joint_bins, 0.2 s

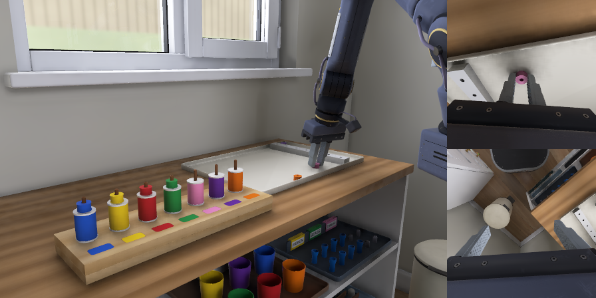R joints -45 27 -9 102 -13 64 43, 377 -10 291, 0 0 -100, 0 100 0, 110. L joints -1 49 -30 117 -35 -4 39, 425 330 23, 24 9 -97, -37 93 0, 20. Torso joints 541. Base. Camera -527 665 289, 97 -8 -23, -8 -100 0

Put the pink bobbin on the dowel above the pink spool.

128 128 128 128 128 128 128 255 128 124 128 130 127 130 127 39 128 128 128 128
